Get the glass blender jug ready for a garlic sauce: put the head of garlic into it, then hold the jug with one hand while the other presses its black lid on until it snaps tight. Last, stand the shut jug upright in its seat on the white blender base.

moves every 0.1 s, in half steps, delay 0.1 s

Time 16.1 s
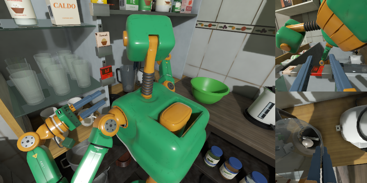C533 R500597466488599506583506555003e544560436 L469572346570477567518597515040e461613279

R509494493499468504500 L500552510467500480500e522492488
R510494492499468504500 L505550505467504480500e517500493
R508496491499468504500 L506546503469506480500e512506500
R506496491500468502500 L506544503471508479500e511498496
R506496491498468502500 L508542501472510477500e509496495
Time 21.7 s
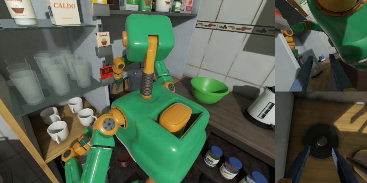C533 R464616424476594525571499570054e526548424 L478608360564471571575542449040e470616278

hold
hold
Le489488494
Le470470487
Le458460487
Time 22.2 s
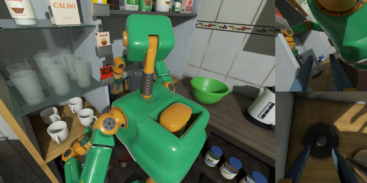C533 R464616424476594524571500570054e526548424 L478608360564471571575542449040e469615278

Le453454488
Le452456496
Le451456502
Le463464502
L502500500500498500500
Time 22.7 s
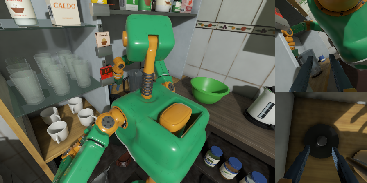C533 R464616424476594524571500570054e526548424 L478608360565471571575542449040e456603275

hold
L504500499
hold
R502502500
R497526508
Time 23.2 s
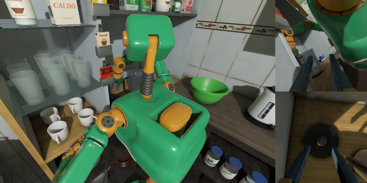C533 R464616424476594524571500570054e526548424 L478608360564471571575542450040e455601275

R489554514
R487566518
R487564516
R492546511
R499524506
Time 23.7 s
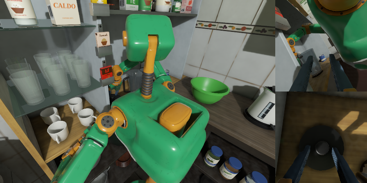C533 R460631428477594524571500570054e520554427 L478608360564471571575542450040e455601275

R502510502
hold
hold
R502498500500500500460
R502500500500500500460
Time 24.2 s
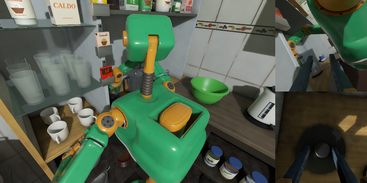C533 R460633429476594524571500570054e519555427 L478608360564471571575542450040e455601275

R504500501500500500460
hold
R504500499500500500460
R502500498500500500490
R502496500500500500490 L504500501
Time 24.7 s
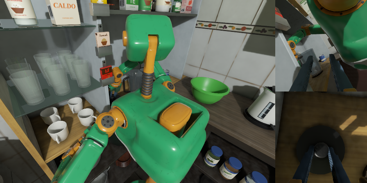C533 R460633429477594524571500570034e519555427 L478608360564471571575542450040e455601275

R499462506500502502490 L515510517492502490500e497516508
R496418513500504502500 L532522536481504479500e496532513
R493396517500506500500 L540528548476502476500
R489392516502508500500 L540532552474502475500
R491390517502508500500 L545532559476500476500
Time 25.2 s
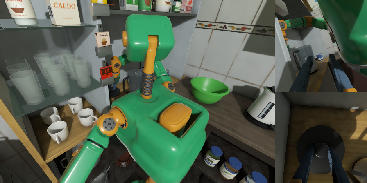C533 R458615432477594525573500568034e522551426 L484613368561470574580523444040e454607278

R497392516500508500500 L549526569476498476500
R515394517500508500500 L551514580481496480500
R537400519502508500500 L552502586490492488500
R564414519502508500500 L547492593495484495500
R586432519502508498500e556476493 L536486596494478501500
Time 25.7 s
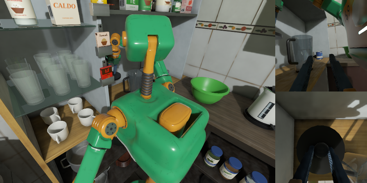C533 R464584437478594526578501562034e526544420 L498616393550469581585500448040e462629294

R600454519500508498500e573484502 L516482594491474505500
R608476519500508498500e585496511 L494482592489470506500
R611498517500508498500 L476486579485466505500
R607516515499508496500 L464488565485464504500
R574516507499506496500 L457490551485466504500e492504557
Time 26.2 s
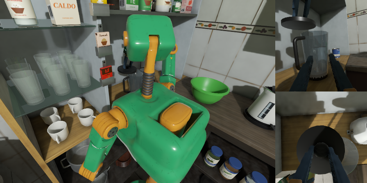C533 R492580443479594528582501557034e550545423 L495611417526478594596499474040e458636315

R531508499 L450492540485466504500e499504551
L444492533486466502500e504504547
L440492528486466502500e512504549
L460494517489476502500e512502535
hold
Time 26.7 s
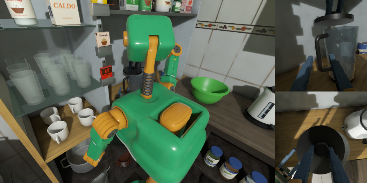C533 R495581443481594528583500556034e553546424 L482609426500490600600500500040e458637326

hold
hold
hold
hold
L496500499
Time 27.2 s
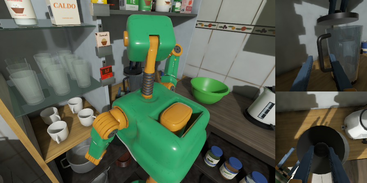C533 R496581443481594528583500556034e553546424 L482609426498491600600500502040e459637327

R497498495
R497498495
hold
hold
L499500516499494496492
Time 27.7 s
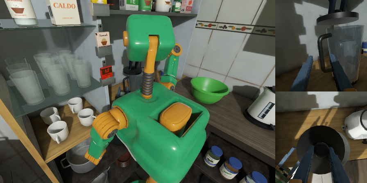C533 R495581443481594528583500556034e552546424 L482609426498491600600500502040e459637328

L498500536495490493500
L497502542495488493500
L497502540495490493500
L499500528497494495500
L500500512
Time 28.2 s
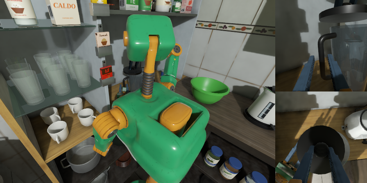C533 R495581443481594528583500556034e552546424 L481609436489495599599495511032e465637337

L500500502
L498498498
hold
L500500498500500500468
hold
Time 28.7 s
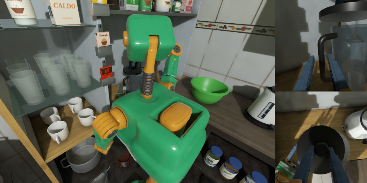C533 R495580443481594528583500556034e552546424 L481609438488495599599495511030e466637339

hold
hold
hold
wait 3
L501500494
hold
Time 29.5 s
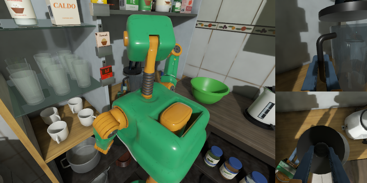C533 R495581443481594528583500556034e552546424 L481609438488495599599495511013e466637339

hold
hold
hold
R504500499
R508502501
R510502500
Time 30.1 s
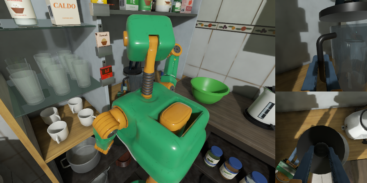C533 R496581443481594528583500556034e553546424 L481609438488495599599495512013e466637339

R510502500
R510502500
R510502502
R510502502
R510502500
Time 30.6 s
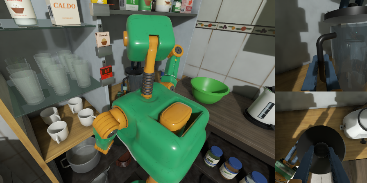C533 R499582445481594528583500556034e556548425 L481609438488495599599495512013e466637339

R510500500
R510500502e503510509
R510502502e502512511
R508504499
R507506497
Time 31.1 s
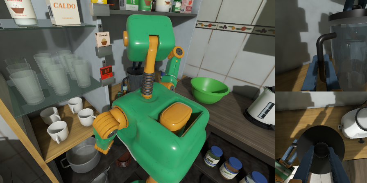C533 R501583446481594528583500556034e557550426 L481609438488495599599495512013e466637339

R503508496
R501508496
R499508496
R499506496
R499506496
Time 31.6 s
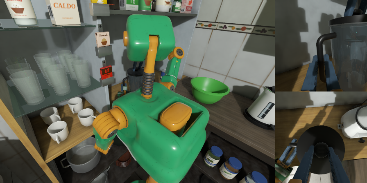C533 R501584446481594529583499556034e558551427 L481609438488495599599495512013e466637339

R499510496
R499512496
R499514496
R499516496
R498500498498500500500 L498500498500500500500
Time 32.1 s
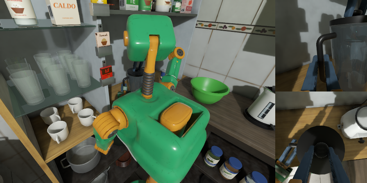C533 R502585446481593530583499556034e558551427 L481609438488495599599495512013e466637339

hold
hold
hold
hold
hold
R499500494498500500516 L499500496502500500518
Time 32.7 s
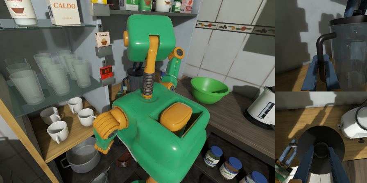C533 R501585447481594529583500555034e558551427 L481609438488495599599495512013e466637339

hold
R499500496
hold
R504488490504500503500 L503498480502504502500
R512466478511500508500 L507500446505514507500
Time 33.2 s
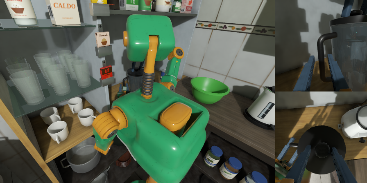C533 R501585446481594528583500555050e558551427 L481609437489495599599496511031e466637339

R513458458516502511483e518496489 L517506426507522509500
R504472430518504511500e510494492 L538514432505530507500
R490496415515506509500e491488492 L554522446502536502500
R471518420508506503500e469476489 L560526456500538500500
R453538433502504500500e451472491 L562526460500536500500
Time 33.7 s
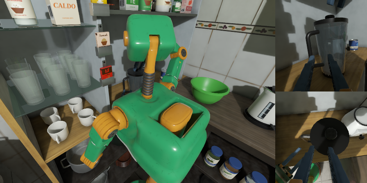C533 R502579431474587542585500553033e560549424 L490613421514491599599501486031e456636324

R445552442498502500500e440476498 L562528460498538502500
R447566456496498497500 L551524466498532502500
R455576480499494494500 L525512482500516500500
R465584502499492492500 L509504493500506500500
R474586522499494494500
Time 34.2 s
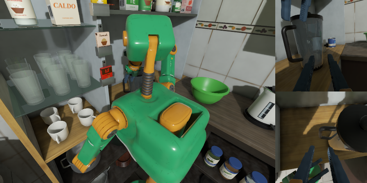C533 R488596421478587544585495552033e545543423 L502618414537492593593501463031e451633318

R483570528498496498500 L502500498
R494534513
hold
R501500494
R501500496
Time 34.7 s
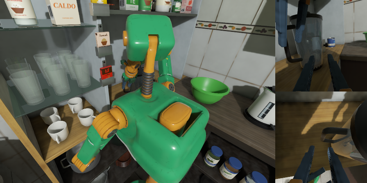C533 R485607425478588543584494554033e540548427 L502618414538493592593501462031e450633319

hold
hold
R502502502 L502500502
hold
L502500498
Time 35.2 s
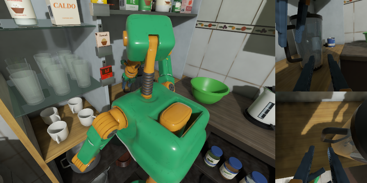C533 R485607425479588543584494554033e540548428 L502618415538493592593501462031e450633319

hold
hold
R491506515506500503500
R482514533511500506500
R477516541511500508500
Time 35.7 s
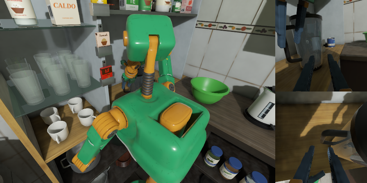C533 R484608428477586545584494554033e540549428 L502618415538492592593501462031e450633319

R479514539511500508500
R487510528
R494506513504500503500
R497502504
hold
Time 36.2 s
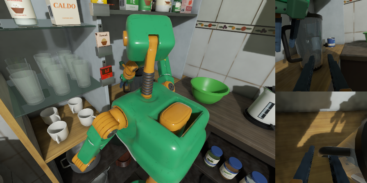C533 R480611436474582550584494554033e538552431 L502618415538493592593501462031e450633319

hold
R500500498500500500467
hold
hold
hold
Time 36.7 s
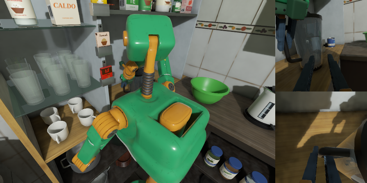C533 R480612436474582550584494554014e538552431 L502618415538493592593501462031e450633319

R501498496
R501492496
R501482496e506490491
R504468503e512488490
R508456512
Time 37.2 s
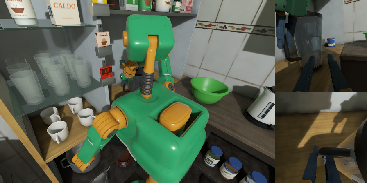C533 R480609436473583549584496554014e540552431 L502618415538493592593501462031e450633319

R516438527504498499500
R519426540
R522422547505498497500
R520420546
R520422546504498499500
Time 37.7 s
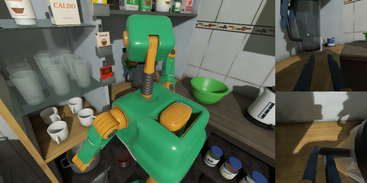C533 R485590448472583548583495556014e549551430 L502618415538493592593501462031e450633319

R520426548
R523432557506498499500
R526440563
R530452570504498499500
R532468575e500500500
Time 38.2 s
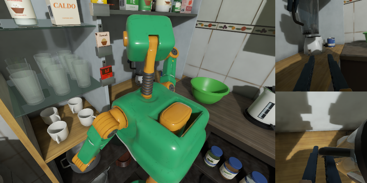C533 R491574465470583547581496559014e551552430 L502618415538493592593501462031e450633319

R533484579507500497500
R533496579507500497500
R527506568
R523510555507500497500
R516510537
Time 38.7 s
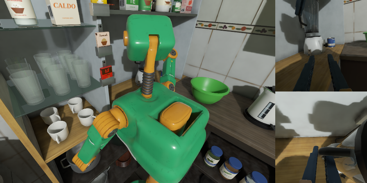C533 R499575486469583547580496560014e550555432 L502618415538493592593501462031e450633319

R512506522
R507500509
hold
hold
hold
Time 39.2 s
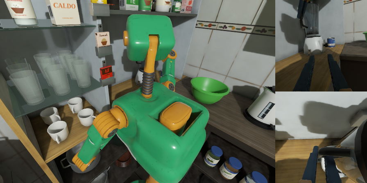C533 R500576490469582548580496559014e550556433 L502618415538493592593501462031e450633319

R501496494503500494500
R503500496
R507508497505500497500
R509514497
R507512495
